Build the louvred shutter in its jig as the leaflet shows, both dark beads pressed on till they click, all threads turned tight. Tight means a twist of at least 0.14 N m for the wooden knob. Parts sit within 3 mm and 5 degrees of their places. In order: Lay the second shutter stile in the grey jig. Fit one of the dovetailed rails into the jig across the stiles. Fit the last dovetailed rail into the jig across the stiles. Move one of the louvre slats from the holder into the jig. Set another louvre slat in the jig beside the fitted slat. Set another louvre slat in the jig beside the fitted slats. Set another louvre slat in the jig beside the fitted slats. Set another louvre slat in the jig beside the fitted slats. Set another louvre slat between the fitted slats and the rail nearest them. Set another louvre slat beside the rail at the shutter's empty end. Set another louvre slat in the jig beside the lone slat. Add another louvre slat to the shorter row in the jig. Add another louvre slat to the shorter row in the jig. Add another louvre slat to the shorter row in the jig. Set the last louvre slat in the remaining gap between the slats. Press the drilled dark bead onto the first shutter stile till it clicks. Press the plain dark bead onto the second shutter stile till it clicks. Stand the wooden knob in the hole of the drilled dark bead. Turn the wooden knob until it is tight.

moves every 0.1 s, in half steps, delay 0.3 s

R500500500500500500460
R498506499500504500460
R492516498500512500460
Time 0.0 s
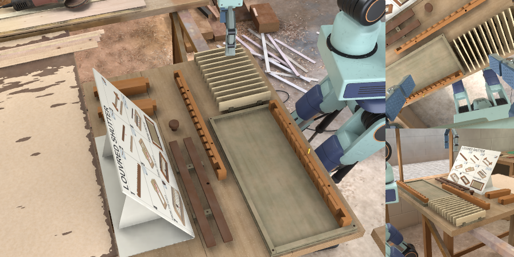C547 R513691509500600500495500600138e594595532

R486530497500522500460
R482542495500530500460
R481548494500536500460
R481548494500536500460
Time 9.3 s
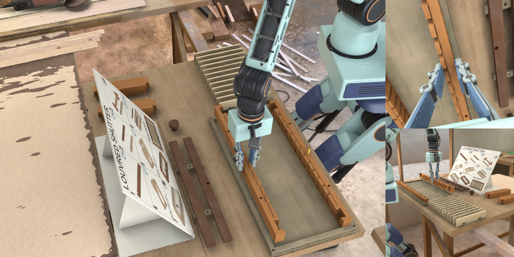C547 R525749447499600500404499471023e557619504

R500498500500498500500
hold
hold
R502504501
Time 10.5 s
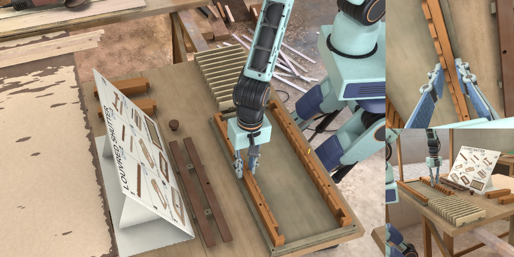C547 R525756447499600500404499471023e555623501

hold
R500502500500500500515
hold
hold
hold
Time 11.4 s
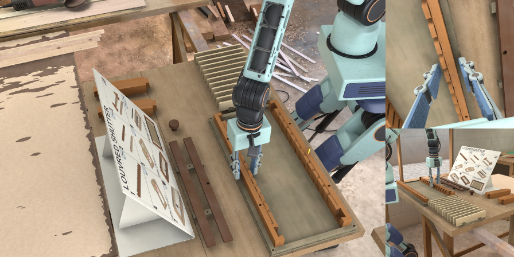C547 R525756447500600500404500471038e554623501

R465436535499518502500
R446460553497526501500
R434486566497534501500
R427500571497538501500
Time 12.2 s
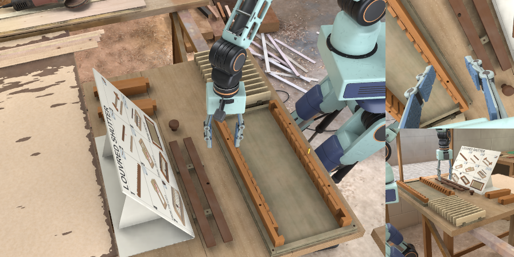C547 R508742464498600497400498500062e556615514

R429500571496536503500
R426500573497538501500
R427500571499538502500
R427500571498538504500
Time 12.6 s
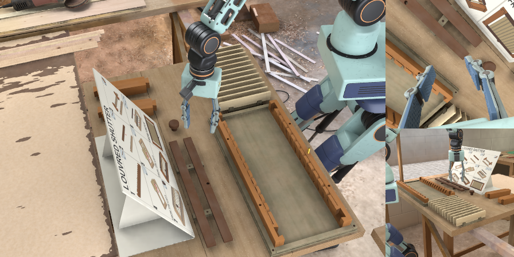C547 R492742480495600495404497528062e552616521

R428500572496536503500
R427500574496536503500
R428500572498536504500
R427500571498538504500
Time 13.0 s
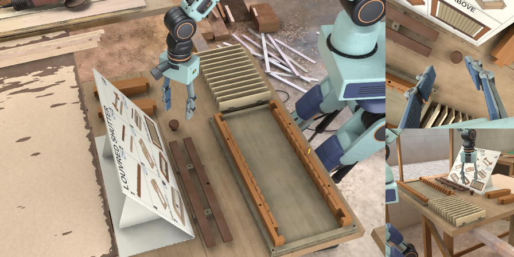C547 R478742494493600495414497551062e547620526

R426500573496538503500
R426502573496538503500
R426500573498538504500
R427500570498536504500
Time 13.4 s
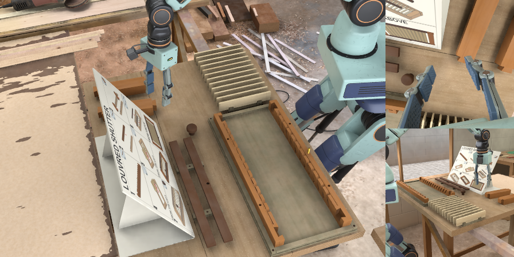C547 R461742512490599495434498575062e541625532

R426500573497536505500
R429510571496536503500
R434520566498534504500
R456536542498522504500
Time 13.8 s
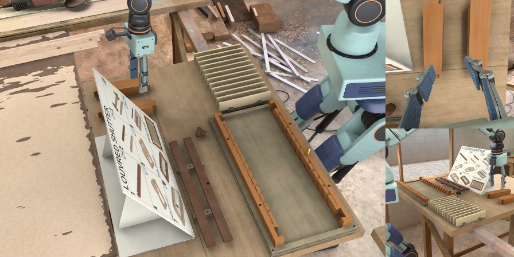C547 R445742528488599496458499591062e534635537

R480542519499510502500
R494528506
R497512501
hold
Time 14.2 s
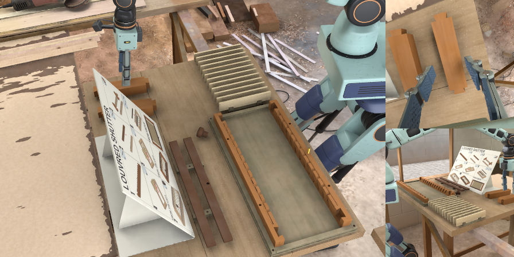C547 R433747540486599496477501597062e527648541

hold
R500514500
R501528498
R501536498501500503500
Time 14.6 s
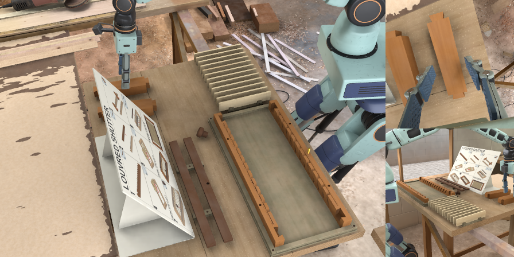C547 R433750540485599496478500598062e526651541

R500532500
R500518500
hold
hold
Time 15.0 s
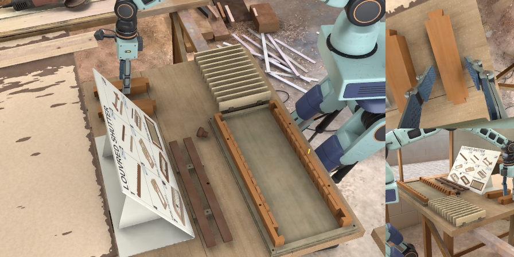C547 R433755540485599497478500598062e525653541

R500498500500500500468
hold
hold
hold
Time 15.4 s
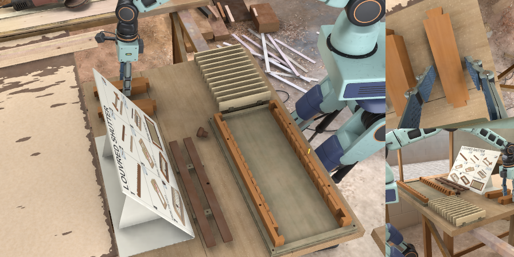C547 R433757540484599497478500598062e525654541

hold
hold
R500498500
R500488500
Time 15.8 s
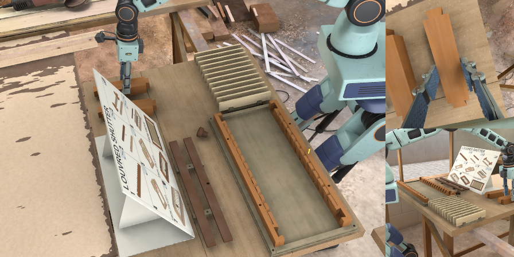C547 R433757540484599497478500598043e525654541

R500472500
R500454500
R505442498
R530440487
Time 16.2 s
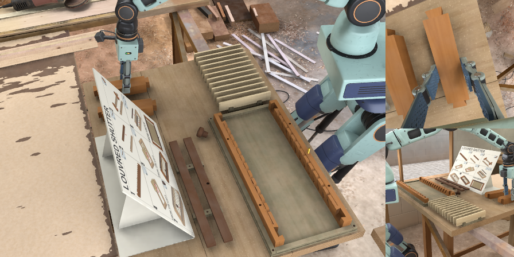C547 R433757540484599497478500598043e525653541

R557442472
R580462457501498498500
R595486452
R601500448499498497500
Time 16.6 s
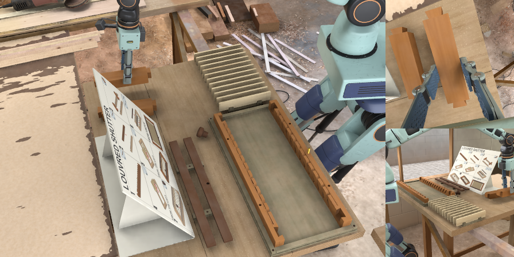C547 R437744538484599497478500598043e529644540

R599500452
R600500450
R600500447499498497500
R597498444
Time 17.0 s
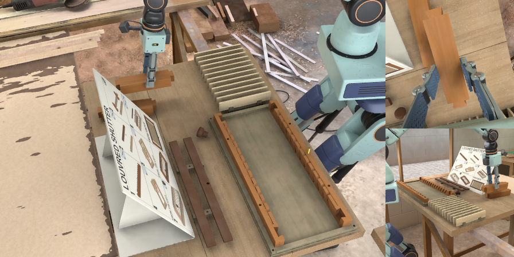C547 R457741527484599497477499597043e541626536

R595498440
R590500435
R587500434501498498500
R584500430
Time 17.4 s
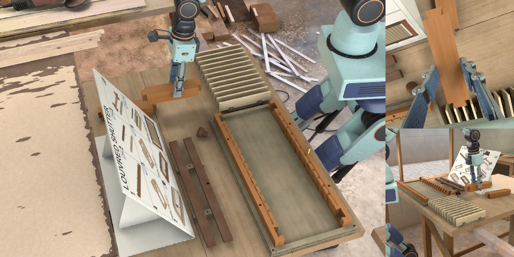C547 R478741515484599496476500597043e553614530

R584498425
R579498423498498499500
R574498420
R571498416
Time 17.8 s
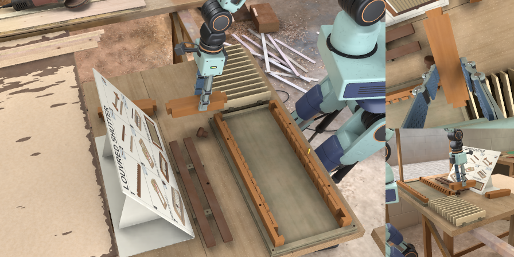C547 R495741502484599496475499597043e564608523

R568500414501498498500
R565500410
R563498411498498499500
R563498409
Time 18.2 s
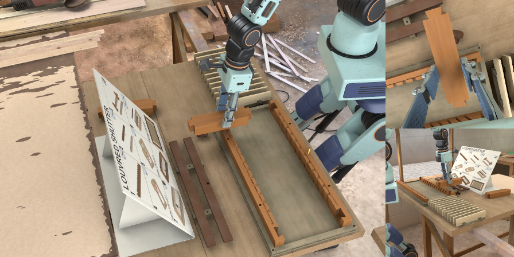C547 R513741482485599496474500597043e572605515

R563498411
R564500408500498500500
R563500409
R563498409498498499500e532514454
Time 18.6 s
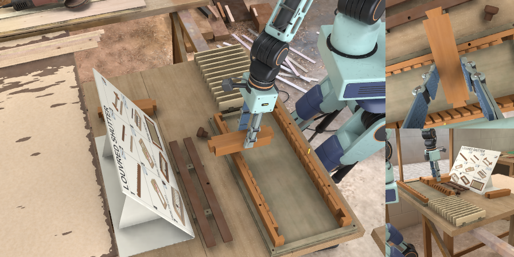C547 R527740462485599496473500596043e579605507

R563498407e532516454
R561500410e526518457
R563498409500498500500
R563498409
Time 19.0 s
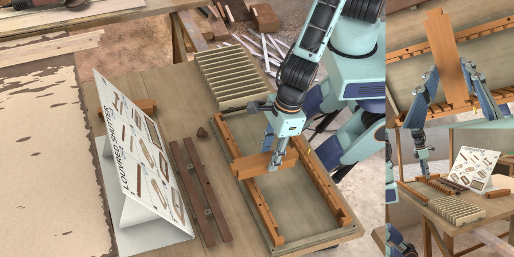C547 R541740442485599496472500596043e586607496

R563500409497498501500
R561502410
R556506419498498499500
R541522443
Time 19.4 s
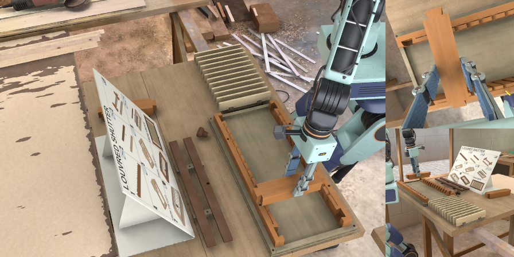C547 R553740425485599496471500596043e591612486

R522534469
R506526489
hold
hold
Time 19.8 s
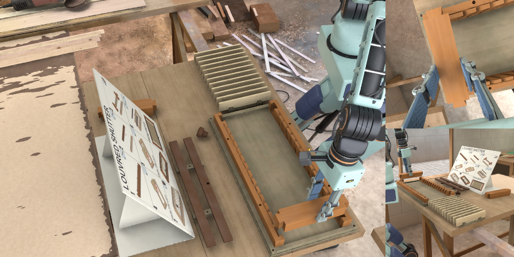C547 R565744407486599496470500596043e596619477

hold
R498504499501500503500
R498508499
R498512499
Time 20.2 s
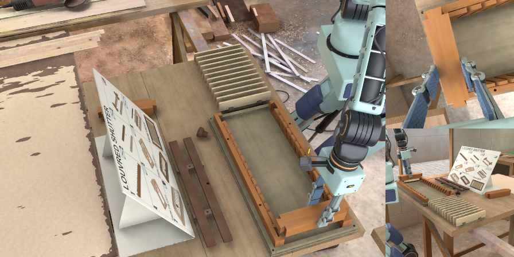C547 R566746406486599495470501595043e596621475

R498512499
R500514500
R500516500
R500520500
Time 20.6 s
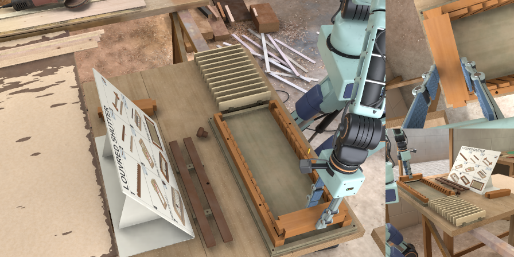C547 R565748406485599495470500596043e596622474

R500524500
R500522500
R502518501
R502512501
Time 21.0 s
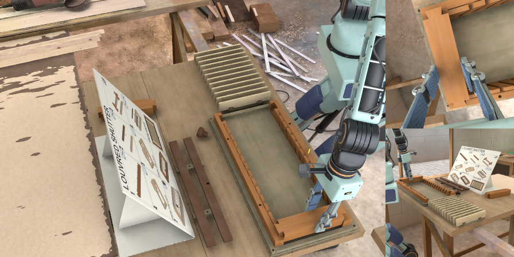C547 R565753406485599495470500596043e596624472

R500504500
hold
hold
hold
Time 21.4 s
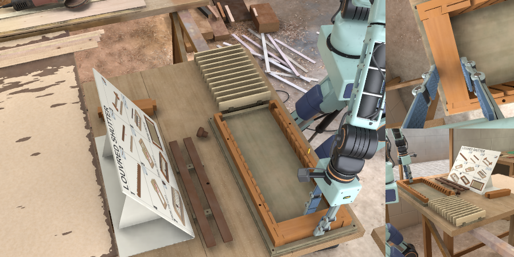C547 R565756406485599495470500595043e596626470

hold
R500502500
hold
hold
R500502500500500500515
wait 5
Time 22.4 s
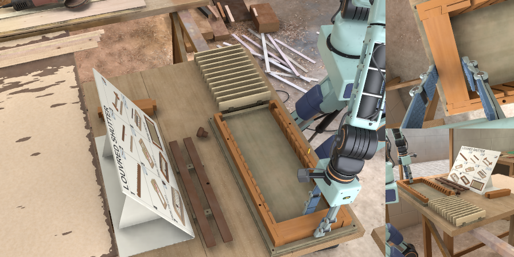C547 R565756406485599495470500595055e596626470

R500486500
R500464500
R490442510500500500504
R472430526
R449442547501502498500
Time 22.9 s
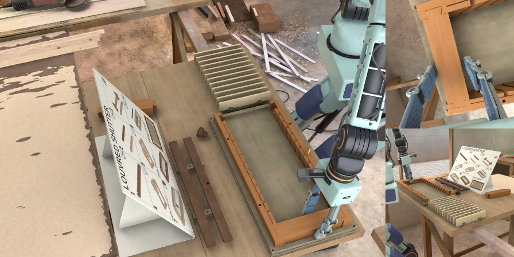C547 R565755406485599495470500595058e596626471

R430474564502504496500
R421496573502504496500
R420502575502502496500
R418500578502502496500
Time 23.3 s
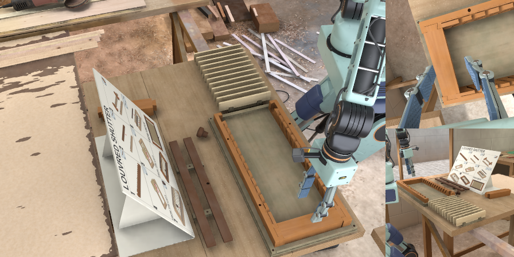C547 R559742412485599495471500596062e594617479

R417500576
R417500576501504498500
R420502575502504496500
R417500576
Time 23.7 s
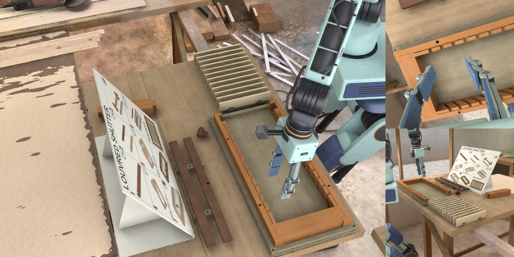C547 R542742428488599496473500596062e584614487

R417500576501504498500
R419500577501504498500
R420502575501502498500
R417502576502502496500
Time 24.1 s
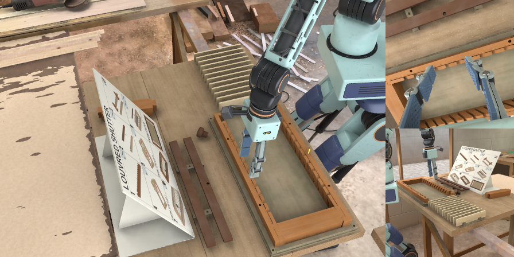C547 R524742445490599497474500597062e575613495

R419500577502504496500
R417500576501504498500
R421500573501502498500
R416502577501502498500
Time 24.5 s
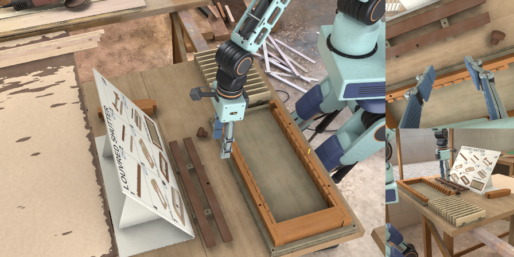C547 R506742462492600498477500597062e565614503

R417502573501504498500
R414500574501504498500
R416500570501502498500
R413500571501502498500
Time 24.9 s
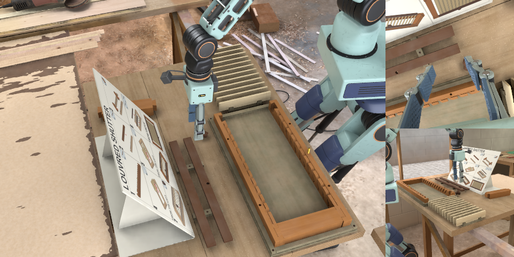C547 R489742478494600498479500598062e555618510

R411502567501504498500
R409502566501504498500
R405502564501502498500
R405504560501502498500
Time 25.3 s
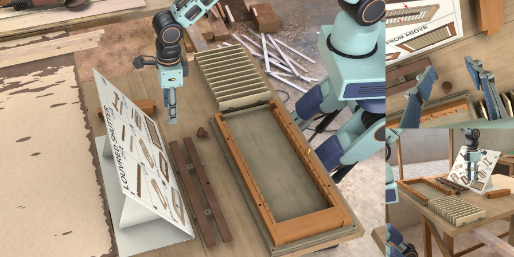C547 R470742494496600499481500598062e544626517

R405512553501502498500
R423526540500502500500
R456544522
R485540506
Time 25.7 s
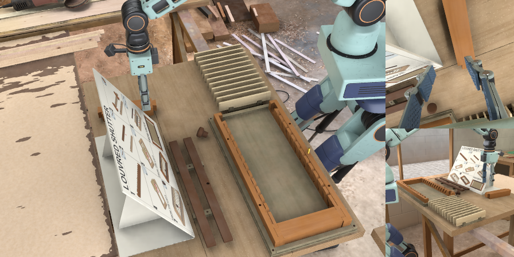C547 R450742508499600500483500599062e532641523

R496520498
hold
R498498499
hold
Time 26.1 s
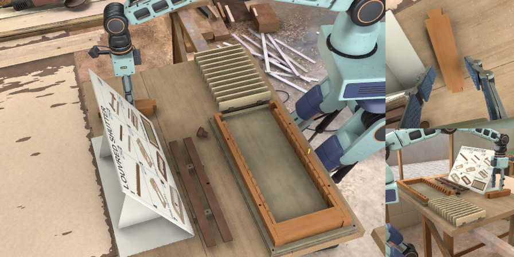C547 R440749515501600499484501599062e524658526

hold
hold
hold
R500498500
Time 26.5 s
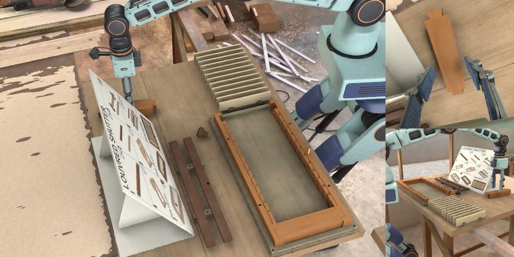C547 R440750514499600500484500599062e524658526

hold
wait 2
R501516498
R501530498
R500536500
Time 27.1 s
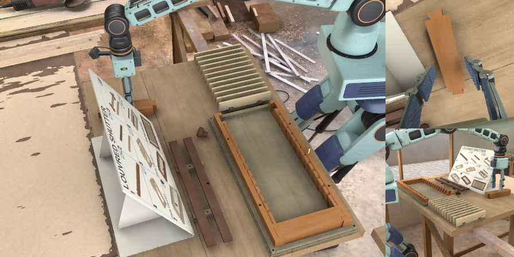C547 R440750514499600500484500599062e524658526

R500532500
R500520500
hold
R500500500
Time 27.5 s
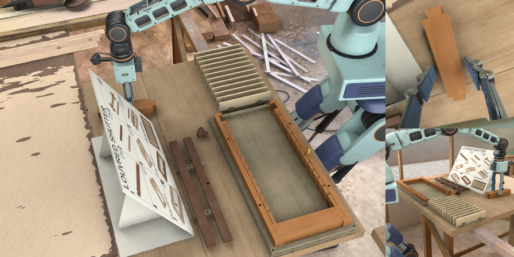C547 R440756514500600500484500599062e524660526

R500500500502500501468
hold
hold
hold
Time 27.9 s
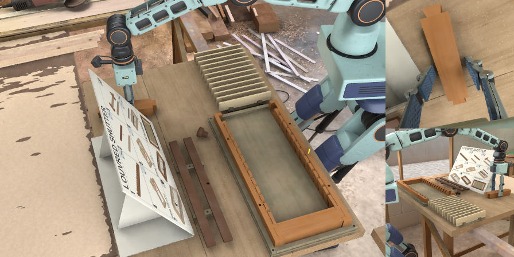C547 R440758514499600500484500599062e523661526

hold
hold
R500498500
R500486500
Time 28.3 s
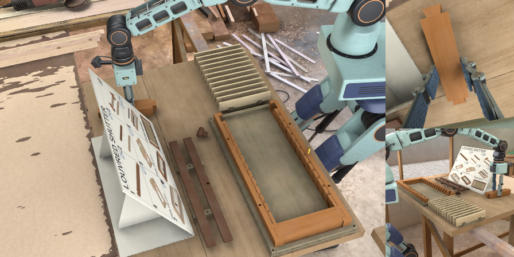C547 R440758514499600500484500599043e523661525

R500470500
R500454500
R504444500
R531438497
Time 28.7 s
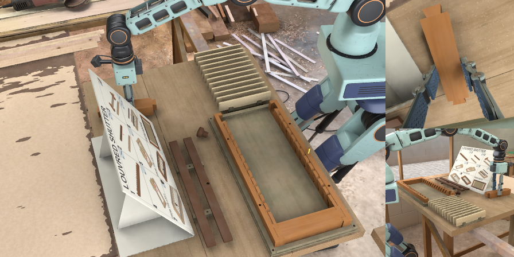C547 R440756514499600500484500599043e524661525

R563440493500498500500
R592462491500496500500
R606486490499496497500
R612500491500496496500
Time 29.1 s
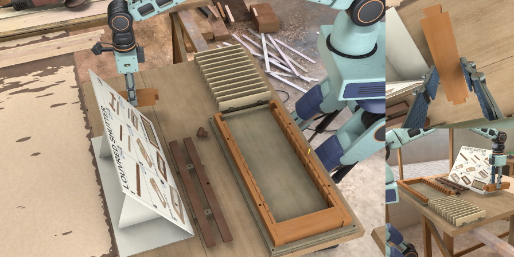C547 R444744514499600500484500599043e527651525

R610500490499494497500
R613500489501494498500
R613498489501496498500
R611498488500496496500
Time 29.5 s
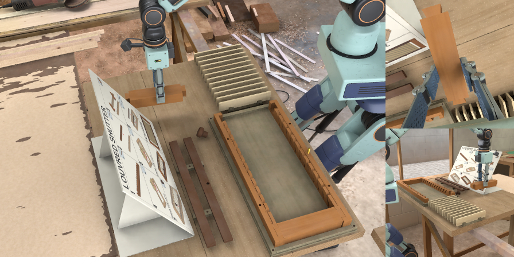C547 R467741511499600500480500598043e540628525

R612498491500496496500
R612500491501496498500
R613500489501496498500
R610498490499494497500
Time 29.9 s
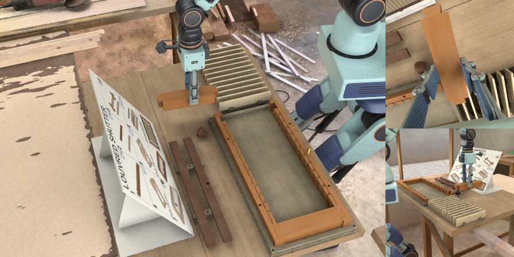C547 R488741509498600500477500597043e554614525

R609498489499494497500
R609502489499496497500
R602506490501496498500
R569522495
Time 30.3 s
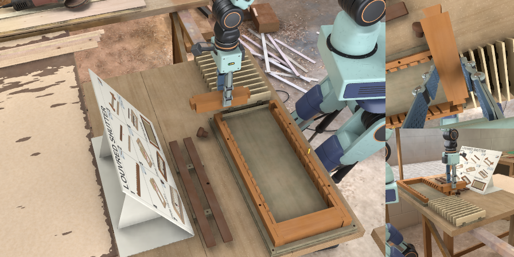C547 R515741506499600500473500596043e568605525

R536534497
R512526500
hold
hold
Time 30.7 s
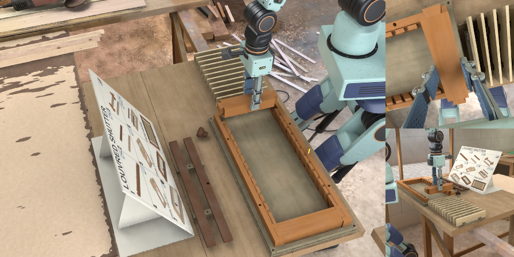C547 R533744504499600500471500596043e578600525

hold
R498504499500498500500
R498510499
R500514500
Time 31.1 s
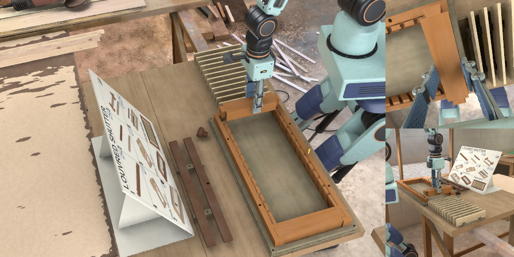C547 R534747504500600500471500596043e576602524

R500514500
R502516501
R500516500
R500520500
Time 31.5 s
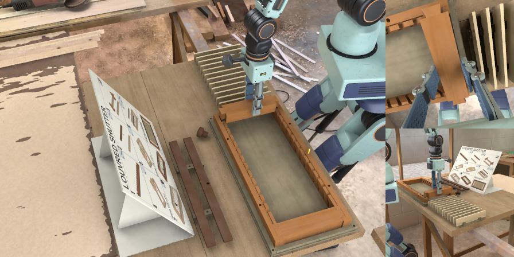C547 R534749504499600500470500595043e574602523

R500524500
R500524500
R500518500
R500510500
